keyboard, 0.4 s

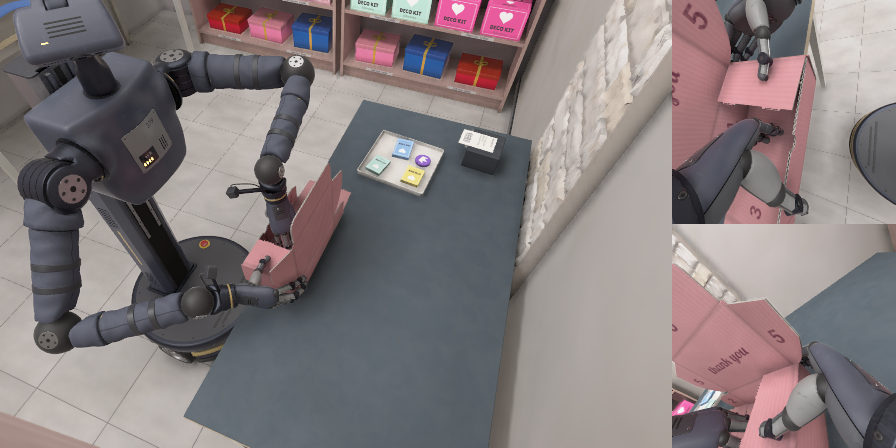R -122 897 528, 51 23 83, 85 5 -53, 96, tips 16 -10 123, 21 100 125, 4 106 125, -13 107 122, -28 105 102. L -161 939 691, -14 91 39, -35 -41 84, 96, tips 15 11 123, 21 -106 124, 4 -115 125, -13 -107 122, -28 -104 102. Base. Camera 987, 1 80 60, 100 -1 0

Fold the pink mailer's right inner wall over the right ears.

R> x4 index -1 0 0 L> a3 r70 s4 k2 q5 l1 middle 0 11 2
